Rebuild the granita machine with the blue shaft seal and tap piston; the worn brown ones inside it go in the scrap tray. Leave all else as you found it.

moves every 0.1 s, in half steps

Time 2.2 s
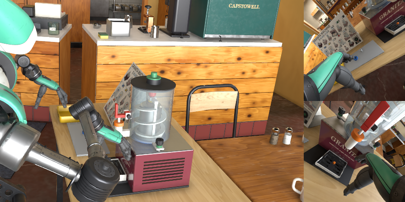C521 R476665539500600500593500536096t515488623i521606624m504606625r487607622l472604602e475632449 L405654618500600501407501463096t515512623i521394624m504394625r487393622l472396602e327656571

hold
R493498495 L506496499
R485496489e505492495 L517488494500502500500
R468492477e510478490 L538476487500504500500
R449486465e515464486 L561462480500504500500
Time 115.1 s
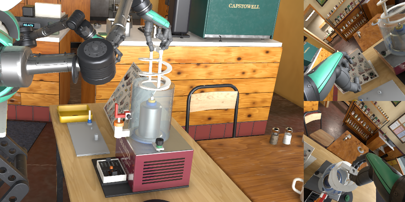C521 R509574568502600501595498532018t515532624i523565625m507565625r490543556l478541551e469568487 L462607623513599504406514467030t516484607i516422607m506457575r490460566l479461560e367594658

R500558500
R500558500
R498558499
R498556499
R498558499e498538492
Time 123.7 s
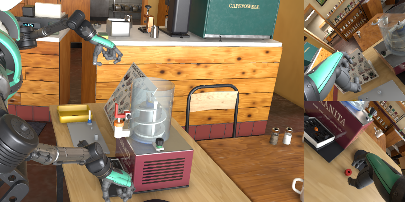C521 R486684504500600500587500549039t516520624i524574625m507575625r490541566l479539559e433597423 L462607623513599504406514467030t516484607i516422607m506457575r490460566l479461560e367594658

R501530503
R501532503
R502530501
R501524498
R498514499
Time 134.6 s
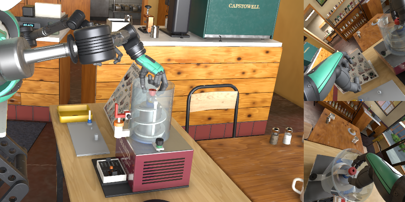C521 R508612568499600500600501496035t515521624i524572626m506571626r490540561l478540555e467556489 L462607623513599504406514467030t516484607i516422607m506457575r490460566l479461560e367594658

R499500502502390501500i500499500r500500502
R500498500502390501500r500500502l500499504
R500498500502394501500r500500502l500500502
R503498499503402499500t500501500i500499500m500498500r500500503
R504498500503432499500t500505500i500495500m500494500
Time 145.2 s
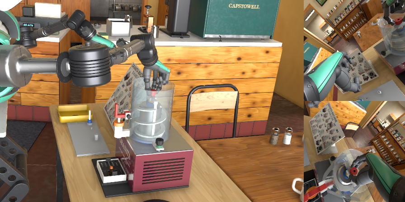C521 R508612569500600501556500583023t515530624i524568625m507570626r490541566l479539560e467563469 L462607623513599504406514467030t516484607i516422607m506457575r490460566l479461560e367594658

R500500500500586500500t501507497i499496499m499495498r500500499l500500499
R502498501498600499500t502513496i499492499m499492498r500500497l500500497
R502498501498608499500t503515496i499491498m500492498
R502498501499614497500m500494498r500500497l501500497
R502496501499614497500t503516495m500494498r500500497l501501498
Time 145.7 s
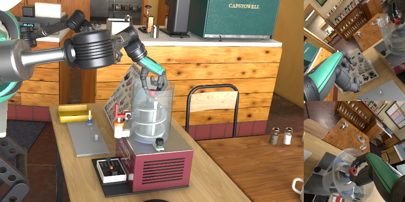C521 R508612569499600501600501503020t515532624i524566625m506566625r490540563l479539557e467557484 L462607623513599504406514467030t516484607i516422607m506457575r490460566l479461560e367594658

R503496499498614499500l501501498
R503496499498614499500m500495498r499500497l500500498
R502496497498614499500
R502496497498602499500t502512497i499495499m500497499r500500498l500500499
R500496496498562499500t500504499i500499500m500499500r500500501l501500500
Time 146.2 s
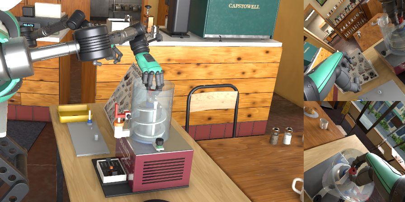C521 R508612569500600501555501417020t515531624i524566625m506565624r490540559l479540554e462560512 L462607624513599504406514467030t516484607i516422607m506457575r490460566l479461560e367594658

R502496494498524499500t500499500i500501500m500501500l501500501
Rt500499500i500501500m500501500
R500498496499490502500t501500500i500503500m500503500r500500501
R501500498499450502500t500500499i500503500m500503500
R501500498500410500500t500499499i500504500m500504500
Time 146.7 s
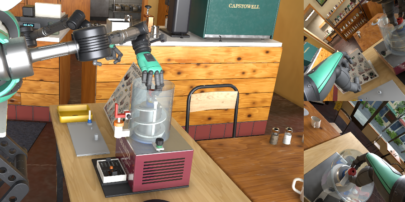C521 R509612569500600500559500419027t515527625i524569625m506568625r490540561l479540555e462560511 L462607624513599504406514467030t516484607i516422607m506457575r490460566l479461560e367594658

R499500497500392500500t500498499i500502500m500502500
R497500498501388503500
R497500498501388503500
R497500501502388501500t500498500r500500502l500500502
R497500501502386501500t500498501l500500503
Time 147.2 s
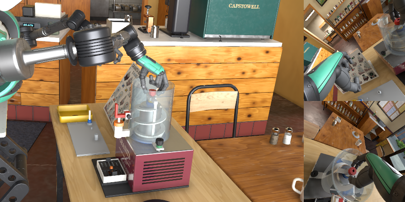C521 R508612569499600500600501508031t515525624i524571625m506570625r490540561l479540555e467557483 L462607623513599504406514467030t516484607i516422607m506457575r490460566l479461560e367594658

R498500499500388500500m500501501r500500502l500500503
R500500500502394501500r500500502
R500498500502402501500t500502500i500498500m500499500r500500503l500500502
R502498501503434499500t500506500i500495500m500495500e500518478
R502498501503472499500
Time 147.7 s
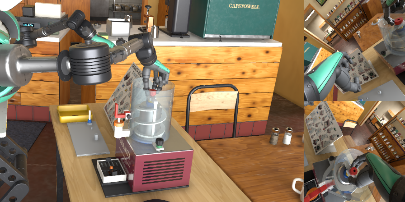C521 R508612569500600500558500582029t515525625i524569625m506569625r490540565l479539559e467563469 L462607623513599504406514467030t516484607i516422607m506457575r490460566l479461560e367594658

R500500500502492501500t500505500i500495500m500495500
Rt500505500i500495500m500501500
Rt500504500i500495500
Rt500501499i499499499m500498499
R500500500500530500500t500507497i499496498m500494498r500500499l500500499
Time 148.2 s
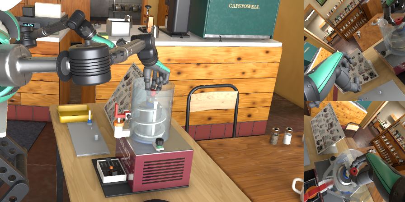C521 R508612569500600500555500584021t515530625i525565626m506569626r490540566l479540559e467563469 L462607623513599504406514467030t516484607i516422607m506457575r490460566l479461560e367594658

R500500500500568500500t501511497i498493498m500492498r500500497l500500497e501484517
R500498500500592500500t501511497
R501498498500604500500t501512497i499493498m499492498r500500497
R501498498498610499500t501513496i499492498m499491497r500500497l501501498
R501498498498612499500t501515495i498491497l501501498
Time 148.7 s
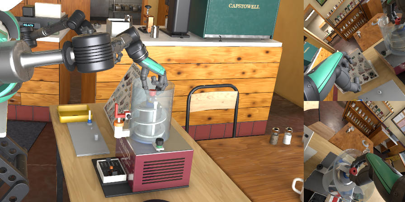C521 R508612569499600501599501517019t516531624i524564625m506566626r491540562l479540556e467558481 L462607624513599504406514467030t516484607i516422607m506457575r490460566l479461560e367594658

R500496496498614499500r500500497l501501498
R500496496498614499500r500500497l500500498
R500496496498612499500t499516495l500500498
R499496494498612499500
R497496493498592499500t499509498i500496499m500496499e469514589
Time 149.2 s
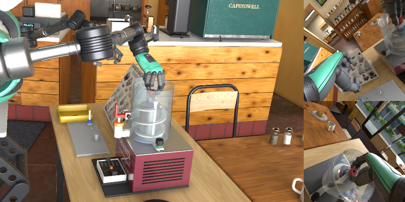C521 R509612569499600500564501423019t517530624i523563625m506565625r491540558l479541553e463560509 L462607624513599504406513467030t516484607i516422607m506457575r490460566l479461560e367594658

R497496493500548500500t500501500i500499500m500499500r500500501l500500501
R496496495500514500500t500499500i500501500m500501500
Ri500502500m500502500
R498498496500478500500t500500499i500503500m500503500
R501500498500434500500t499499499i500503500m500504500
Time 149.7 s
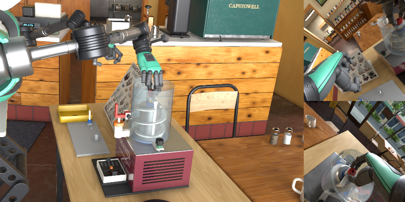C521 R508612569500600500550500414025t518527625i524566625m506567626r491540559l479541554e461560514 L462607623513599504406514467030t516484607i516422607m506457575r490460566l479461560e367594658

R501502498499402502500t498496500i499505500m500504500r500500502l500500502
R498500496501388503500t497495500r500500503l500500503
R497500498501386503500i500503500r500500504
R497500501502386501500r499501503
R497500501502386501500t499500500r499501503l500500502
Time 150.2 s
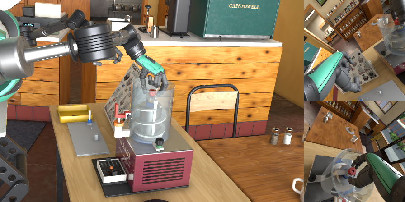C521 R509612568500600499600500493034t515522624i524571625m506571626r490540563l478541557e467555487 L462607623513599504406514467030t516484607i516422607m506457575r490460566l479461560e367594658

R497500501502386501500t500501500r500500502
R497500501502388501500r500500502
R497498501502394501500l500499501
R500496500502406501500t500503500i500497500m500496500l501499501
R500498500504442500500t500505500i500495500m500494500l501499501
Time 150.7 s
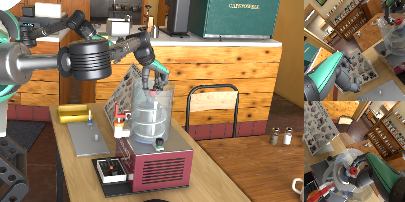C521 R508612568500600499569501573033t515523624i524571625m506571626r490540566l478540559e467561470 L462607623513599504406514467030t516484607i516422607m506457575r490460566l479461560e367594658

R501498503504476500500t500505500i500495500
R499498502t500504500i500495500m500499499
Rt500504500i499500500
Rt500504500i500501500
Rt500504500
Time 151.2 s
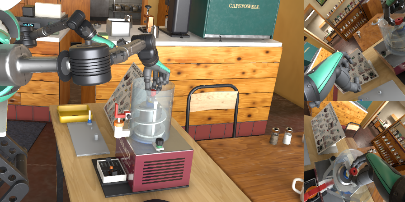C521 R508612569500600500554500584023t515529625i524568626m506568625r490540566l479539559e467563469 L462607623513599504406514467030t516484607i516422607m506457575r490460566l479461560e367594658

R500498500500508500500t500502499i500496499m500498499
R500500500500542500500t501506498i499493499m500495499r500500498l500500498
R500500500498576499500t501510497i499492498m500493498r500500497e500480522
R498498499498596499500t502511497l501500497
R500498500501606498500t502512496i499492498m500494498r500500497
